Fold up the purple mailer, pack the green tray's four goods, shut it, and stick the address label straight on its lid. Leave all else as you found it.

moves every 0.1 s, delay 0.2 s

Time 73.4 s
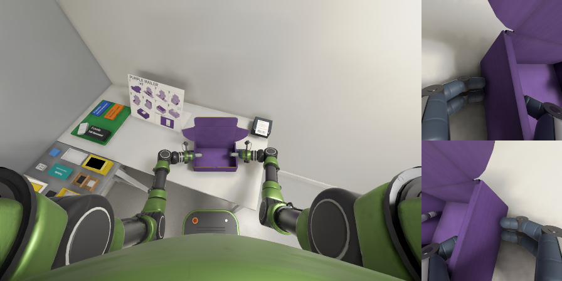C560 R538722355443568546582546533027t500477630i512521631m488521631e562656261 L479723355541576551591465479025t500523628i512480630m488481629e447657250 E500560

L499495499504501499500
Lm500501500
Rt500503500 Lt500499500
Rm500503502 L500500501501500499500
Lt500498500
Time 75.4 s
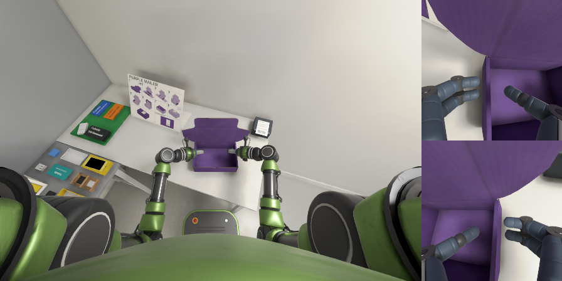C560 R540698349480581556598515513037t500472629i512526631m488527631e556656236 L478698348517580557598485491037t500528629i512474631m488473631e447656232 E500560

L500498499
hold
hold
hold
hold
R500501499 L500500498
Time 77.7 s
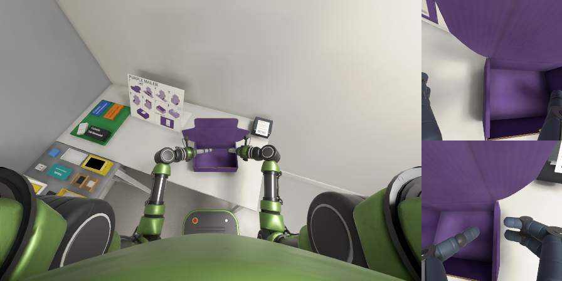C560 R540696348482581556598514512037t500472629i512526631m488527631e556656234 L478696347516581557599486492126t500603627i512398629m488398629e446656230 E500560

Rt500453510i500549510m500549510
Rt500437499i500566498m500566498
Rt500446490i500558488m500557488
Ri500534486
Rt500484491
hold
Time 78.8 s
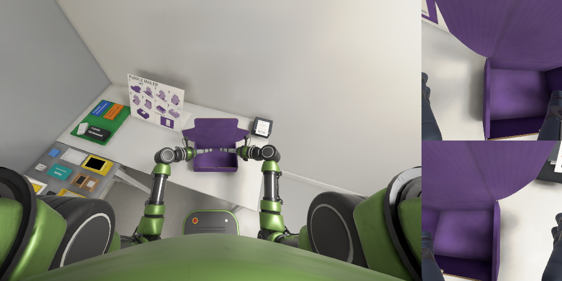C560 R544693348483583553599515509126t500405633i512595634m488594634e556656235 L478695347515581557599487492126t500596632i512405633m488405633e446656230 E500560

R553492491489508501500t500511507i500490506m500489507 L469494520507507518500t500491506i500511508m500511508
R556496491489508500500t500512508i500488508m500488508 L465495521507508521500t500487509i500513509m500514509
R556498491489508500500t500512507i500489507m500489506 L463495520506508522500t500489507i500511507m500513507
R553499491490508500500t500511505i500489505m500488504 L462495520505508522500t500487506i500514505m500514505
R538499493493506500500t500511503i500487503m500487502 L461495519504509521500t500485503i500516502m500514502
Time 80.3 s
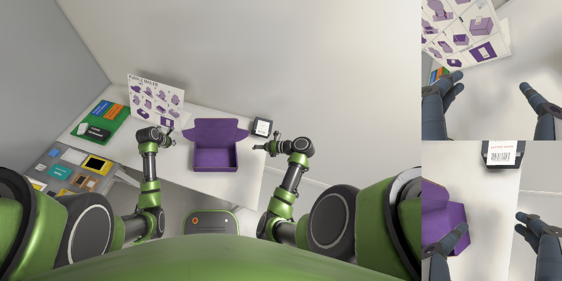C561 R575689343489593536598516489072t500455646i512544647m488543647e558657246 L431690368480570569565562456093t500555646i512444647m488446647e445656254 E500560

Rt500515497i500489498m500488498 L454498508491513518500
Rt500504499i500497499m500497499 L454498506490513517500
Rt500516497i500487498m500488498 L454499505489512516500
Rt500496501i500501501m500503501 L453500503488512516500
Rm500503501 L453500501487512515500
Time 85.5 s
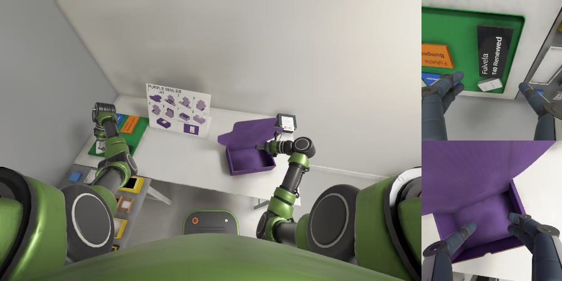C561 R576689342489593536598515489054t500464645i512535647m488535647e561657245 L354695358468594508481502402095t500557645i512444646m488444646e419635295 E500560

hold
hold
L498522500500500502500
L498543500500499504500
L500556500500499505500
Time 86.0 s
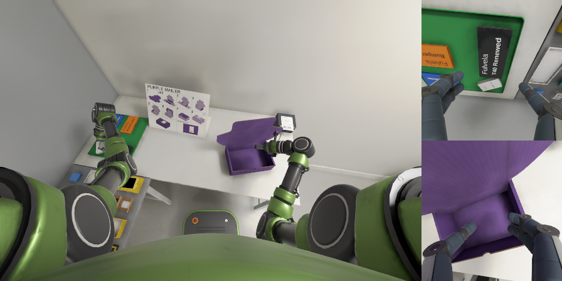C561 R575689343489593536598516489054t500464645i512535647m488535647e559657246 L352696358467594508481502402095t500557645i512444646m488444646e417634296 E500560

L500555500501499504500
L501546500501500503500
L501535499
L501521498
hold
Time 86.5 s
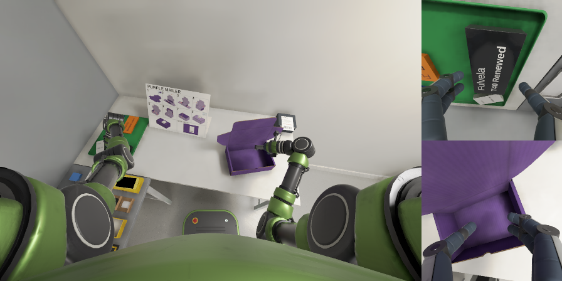C561 R575689343489593536598516489054t500464645i512535647m488535647e559657246 L351716358462592508482501402095t500557645i512444646m488444646e413626304 E500560

hold
Lt500496500i500505500m500505500
Lt500488500i500513500m500513500
Lt500488500
Lt500497500i500503500m500503500
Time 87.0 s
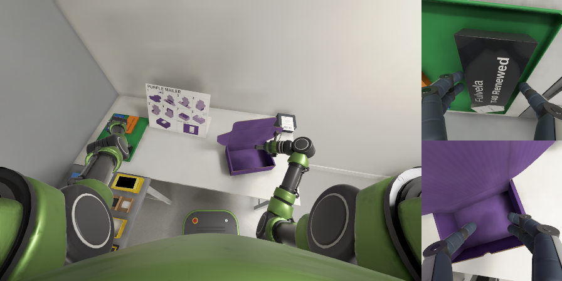C561 R575689343489593536598516489054t500464645i512535647m488535647e559657246 L351720358462592508482501402092t500555645i512446646m488446646e412622307 E500560

Lt500489500i500508500m500508500
Lt500475497i500518499m500518499
Lt500465493i500526497m500526497
hold
Lt500464491i500530495m500530495
Lt500466492m500529495
Lt500468493i500528496m500528496
Lt500469494i500527496m500527496
Lt500470494i500526496m500526496
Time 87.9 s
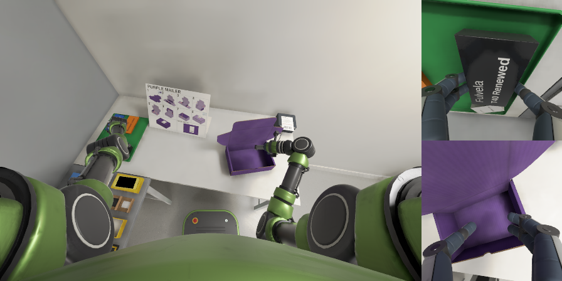C561 R575689343489593536598516489054t500464645i512535647m488535647e559657246 L351720358462592508482501402074t500545645i512454646m488454646e412622307 E500560

Lt500471495i500526497m500525497
Li500525497
L502497498t500472495
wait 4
L501485499
L502472499
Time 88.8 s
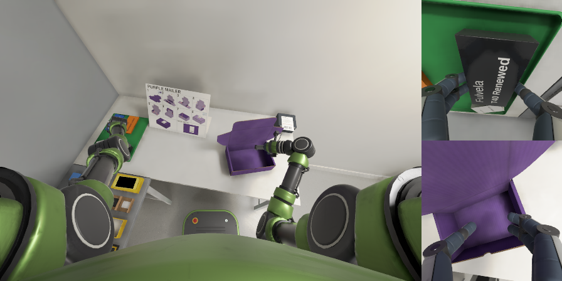C561 R575689342489593536598516489054t500464645i512535647m488535647e559657246 L352720358462592508482501402074t500545645i512454646m488454646e413624306 E500560

L510460498500503500500
L521456496501507500500
L537463494500513500500
L550473492500518500500
L559482491500522500500
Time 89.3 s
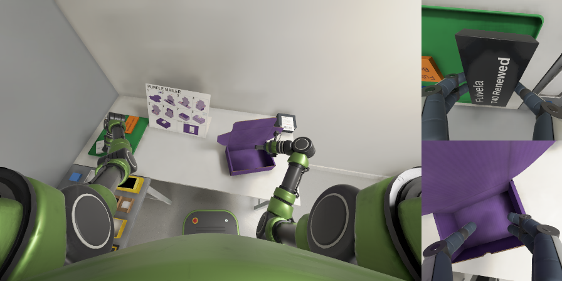C561 R575689342489593536598516489054t500464645i512535647m488535647e559657245 L356708358463592510477502403074t500545645i512454646m488454646e422638293 E500560

L562487490500523501500
L562488489500523500500
L561489487500524500500
L560489485500524500500
L560490483500524500500
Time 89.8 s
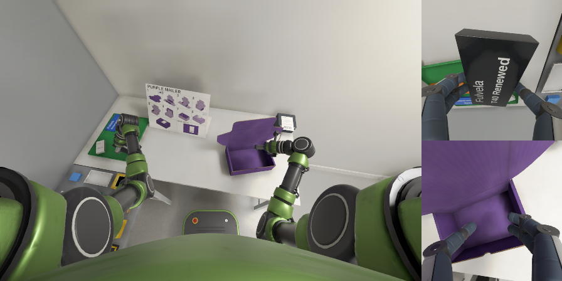C561 R575689343489593536598516489054t500464645i512535647m488535647e559657246 L382700355468592522445501416074t500545645i512454646m488454646e437651275 E500560

L560490481500524500500
L559490480500524500500
L556492480500524500500
L552493481500523500500
L549494482500524499500
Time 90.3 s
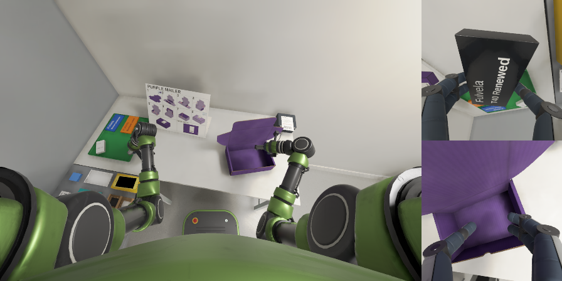C561 R575689343489593536598516489054t500464645i512535647m488535647e559657246 L407696348477592532420501440074t500545645i512454646m488454646e446656256 E500560

L548495482500524499500
L547496482501524499500
L548496482501524499500
L547497484500524499500
L545497486500524500500
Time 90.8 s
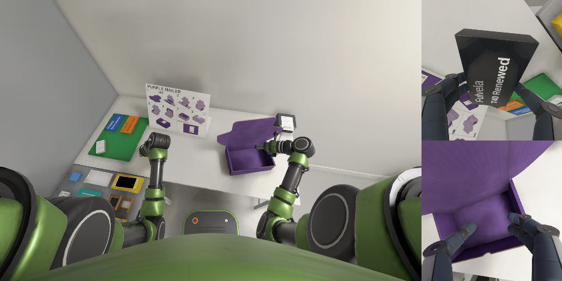C561 R575689343489593536598516489054t500464645i512535647m488535647e559657246 L426695342488592537405501468074t500545645i512454646m488454646e447657240 E500560

L542498487500524500500
L541499488500524500500
L540499489500524499500
L539499490500524499500
L539499490500524499500
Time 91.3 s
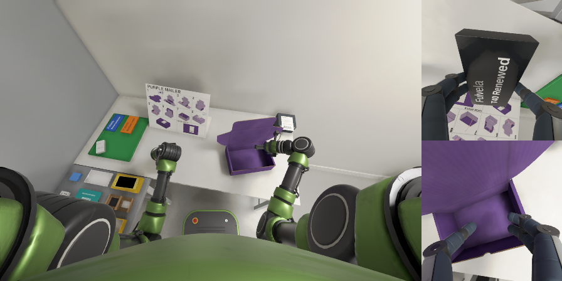C561 R575689343489593536598516489054t500464645i512535647m488535647e559657246 L447694336503592539400501505074t500545645i512454646m488454646e444656230 E500560

L540499490500524499500
L542499489500524499500
L543499489500524500500
L544499488501524500500
L545499488500524499500
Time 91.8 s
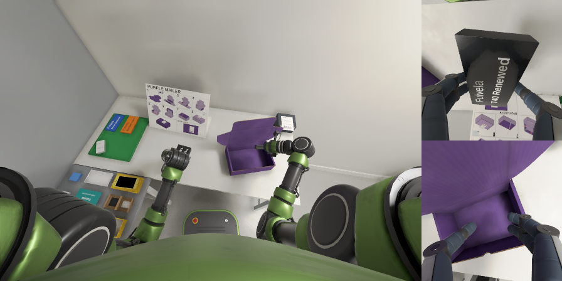C560 R575689343489593536598516489054t500464645i512535647m488535647e559657246 L464694332516592535408501539074t500545645i512454646m488454646e440655226 E500560

L546499487500523499500
L545499488500523499500
L542499489500522499500
L537499490500521499500
L526498493500515499500
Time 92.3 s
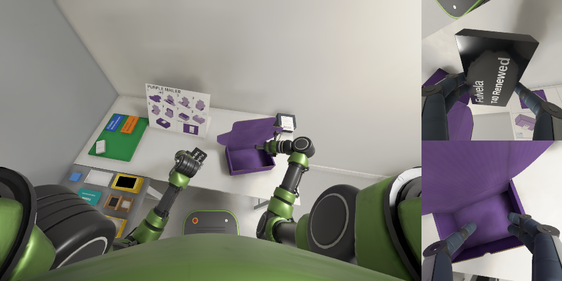C560 R575689343489593536598516489054t500464645i512535647m488535647e559657246 L482694328526592529424501565074t500545645i512454646m488454646e437655227 E500560

hold
hold
L500499499500501500500
hold
hold
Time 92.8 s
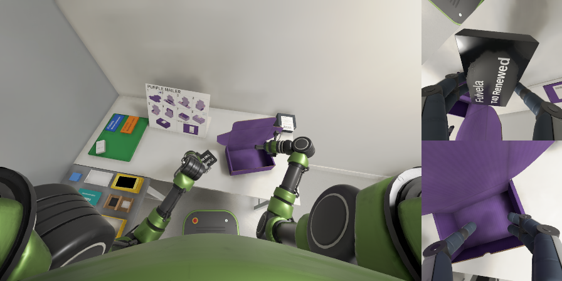C560 R575689343489593536598516489054t500464645i512535647m488535647e559657246 L490694326531592524436502577074t500545645i512454646m488454646e437655228 E500560

B500500497
B501502488
B501506475
B502510461
B503512448
B504514438
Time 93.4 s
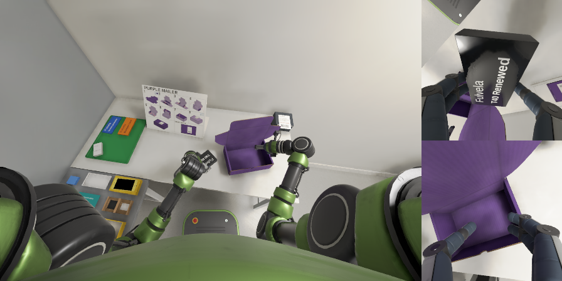C561 R575689343489593536598516489054t500464645i512535647m488535647e558657245 L490694326531592524436502577074t500545645i512454646m488454646e435655230 E500560

B504515432
B504516427
B504517426
L500499498 B504517427
B504515432
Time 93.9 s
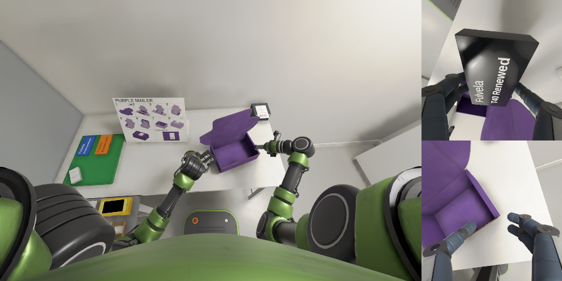C560 R575689343489593536598516489054t500464645i512535647m488535647e558657246 L490694326531592524436502577074t500545645i512454646m488454646e436655228 E500560

B504513440
B503511450
B502509462
B501506476
B501502490
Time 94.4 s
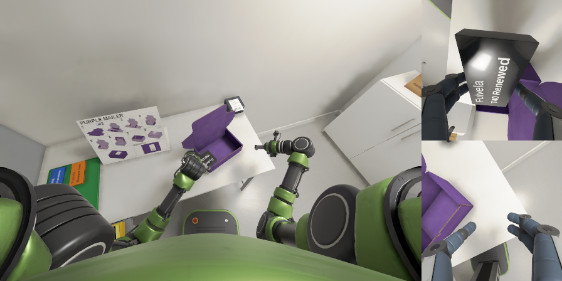C561 R575689343489593536598516489054t500464645i512535647m488535647e559657246 L490694326531592524436502577074t500545645i512454646m488454646e436655229 E500560

hold
hold
hold
hold
hold
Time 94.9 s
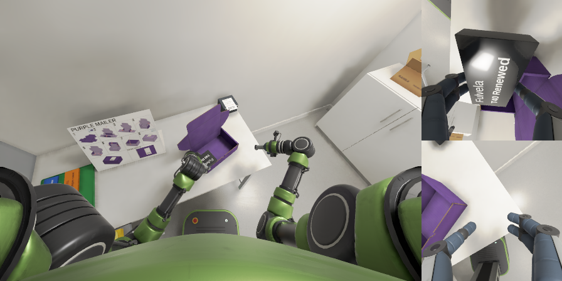C560 R575689343489593536598516489054t500464645i512535647m488535647e558657246 L490694326531592524436502577074t500545645i512454646m488454646e436655228 E500560

L505499510
L513499523
L521499538
L526499548
L529498554
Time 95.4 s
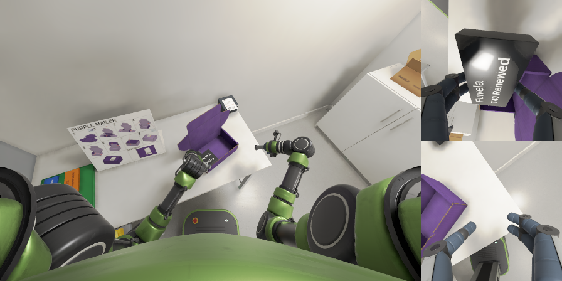C560 R575689343489593536598516489054t500464645i512535647m488535647e559657247 L493694331531592524436502577074t500545645i512454646m488454646e441656235 E500560

L530499555
L526503548
L521511539
L513527524
L506541511
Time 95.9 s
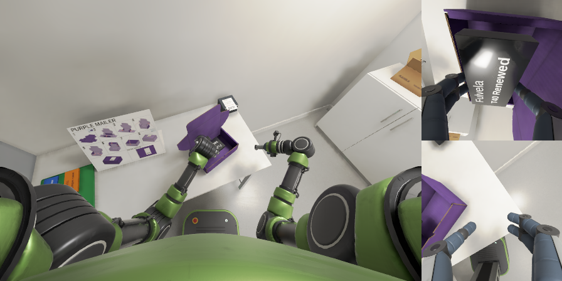C561 R575689343489593536598516489054t500464645i512535647m488535647e558657246 L505696353531592523436502577074t500545645i512454646m488454646e453656254 E500560

L501549502
L499548498
L498540498
L499532498t500478497i500519498m500519498
L499519499t500493500i500507500m500506500
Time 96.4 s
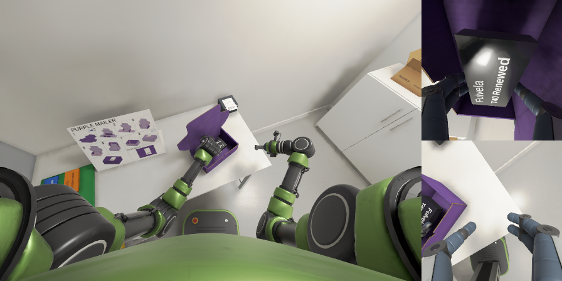C561 R575689343489593536598516489054t500464645i512535647m488535647e558657246 L507714356531592523436502577074t500545645i512454646m488454646e455655257 E500560

Lt500501500i500499500m500499500
Lt500502500i500498500m500498500
Lt500503500i500497500m500497500
L499499498t500503500i500496500m500496500
Lt500510500i500491500m500491500
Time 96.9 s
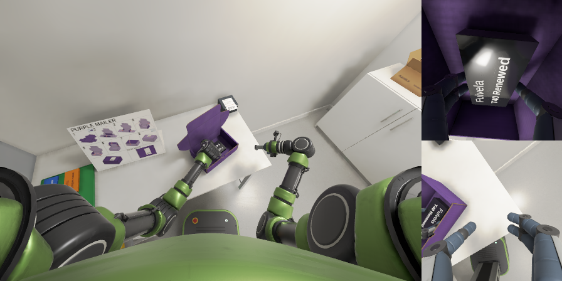C561 R575689343489593536598516489054t500464645i512535647m488535647e558657246 L507719357531592524436502577078t500548645i512452647m488452647e455655257 E500560

Lt500508500i500494500m500494500
Lt500505500
hold
hold
hold
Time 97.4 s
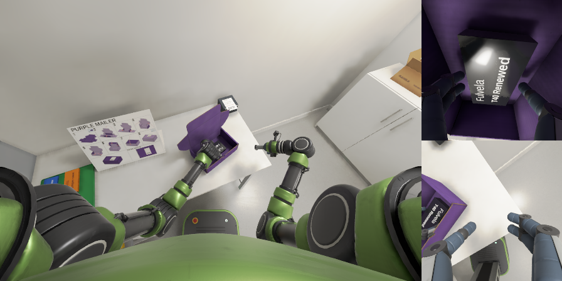C561 R575689343489593536598516489054t500464645i512535647m488535647e558657246 L506719356531592524436502577094t500556645i512445647m488445647e455655257 E500560

hold
hold
L498500500
L498501500
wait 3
R521499493500506500500 L499485499t500499500i500501500m500501500
R543499487500513500500 L499470499
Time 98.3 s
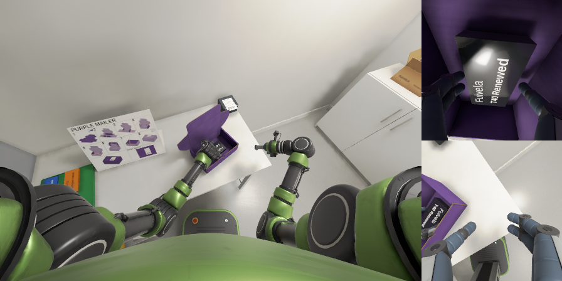C561 R575689343489593536598516489054t500464645i512535647m488535647e558657246 L506720357531592524436502577094t500556645i512445647m488445647e455655257 E500560

R560499483500518500500 L499453499
R565499481500520500500 L498444496
R566499481500520500500 L489446487
R563500482500519499500 L478455474500499500500
R544500486500514499500 L466472461499498501500
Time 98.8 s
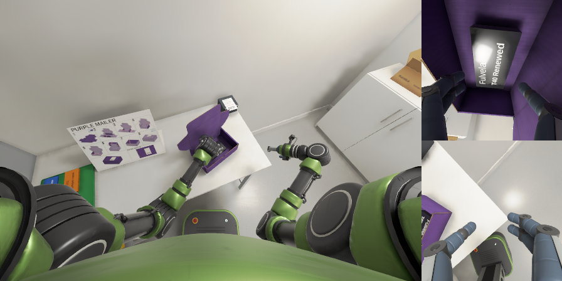C561 R597689337496593538593517467054t500464645i512535647m488535647e559657247 L505702356531592524436501577092t500555645i512446647m488446647e454656255 E500560

R523499492500508499500 L459486453499498501500
L454495448499497501500
L453499448499497501500
R500499499 L452500448498497502500
L452500449498497502500
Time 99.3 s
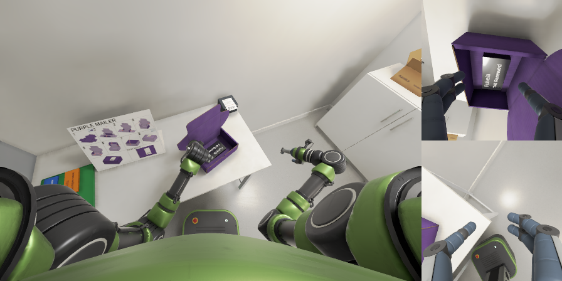C560 R609689334502593538588516456054t500464645i512535647m488535647e561657248 L487695335529593524433501574092t500555645i512446647m488446647e443656236 E500560

L449500452497495503500
L446499458497493503500
L442499474496489504500
L438499491494486505500
L437500508493484506500
